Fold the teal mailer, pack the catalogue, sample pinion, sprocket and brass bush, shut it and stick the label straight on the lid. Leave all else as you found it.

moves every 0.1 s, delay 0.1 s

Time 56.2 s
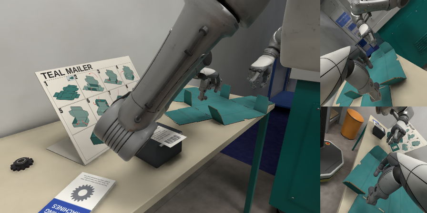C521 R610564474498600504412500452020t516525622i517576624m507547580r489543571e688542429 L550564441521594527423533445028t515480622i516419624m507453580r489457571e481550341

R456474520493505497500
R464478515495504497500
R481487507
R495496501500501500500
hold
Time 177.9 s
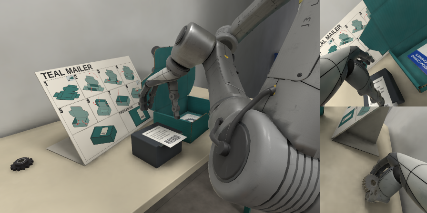C521 R484591504499600499416499445052t513515634i525582635m506583635r489579632e570513473 L499560391499600501578501438102t509508634i525391635m507390635r489391632e529537294

Rt504539489i499481495m500490497 L477497470t501497500m500505500r500504500
Rt503536490i498480495 L491499488t500498500m500502500
Rt503537490i498477495m500486497r500497500 L500499498t500487501i500506501m500504500
Rt503536490 L502499500499500500500t500499500i500501500m500501500
Rt503536490 Lt500499500i500502500m500501500
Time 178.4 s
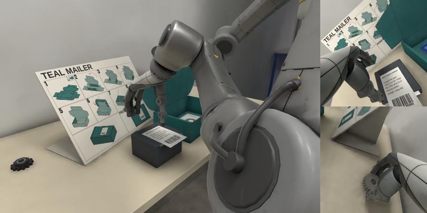C521 R484591504499600499416498445048t513519634i526582635m507583635r489577632e571514473 L491559381499600501578501438085t511498635i525398636m507396635r489396631e526532281

Rt503537489 Lt499505499i500497499
R501496499t503537489 L497500497t500501499i500501500m500502500r500501500
R501478499t503537489 L481500482t500499500i500502500m500501500r500502500
R503457500t503537489 L463499465t500489501i500508501m500504500r500503500
R511445502t503536489 L451499457t500497500i500502500
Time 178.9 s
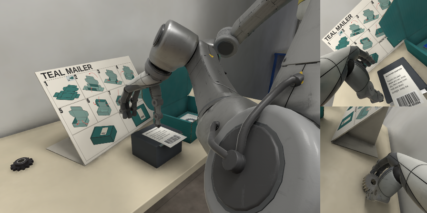C521 R484586504499600499416498445048t513519634i526582636m507583636r489576632e572515473 L486559377500600500578500437086t510500634i525399635m507397635r489397631e525530278

R522446506t503536489 L446500458t500493500i500503500
R539461513500501500500t503535490 L444501462t500503499i500497499e479470473
R553477520500502499500t503535490 L442501466500499500500i500498500e478470479
R562488523499503499500t503535490i497478494 L440501470
R564490522499503499500t503534490e548507507 L440503474t500502500
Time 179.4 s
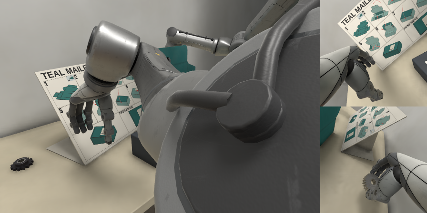C521 R501566510499600500415499447048t513519634i526582636m507583636r489576632e592520479 L457560357501600500578499438080t511496634i525400635m507400635r489399631e516515262

R566492516500503499500t503534491i497478495m499487496 L438505483t500502500i500499500m500499500r500499500
R566492507500503499500t503534491i497479495 L437507495
R566493495500503499500t503534491i497478495m500487496 L437508509501500502500t500502500i500498500m500498500r500498500
R564494483499504499500t503534491 L440510521i500499500
R561496472499505499500t503535491e557512474 L443511530t500503500i500498500m500497500r500498500
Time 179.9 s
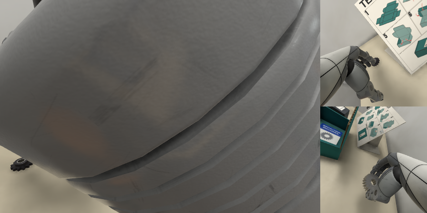C521 R534563514499600501412500452048t513519634i525582635m506583635r489576632e620524478 L425564354500600501578500438084t510499634i525399636m507399635r489398631e502507267

R557496464499505499500t503535490e554512467 L444511534t500501500m500499500
R550497455499506499500t503535490e550512460 L445511536500500502500t500503500i500497500m500497500r500497500
R542499448499507499500t503535490e545511455 L449510533
R532501442499508499500t503536490e537512451 L468506522
R522502439499508500500t503536490e527512448 L489502509500500502500
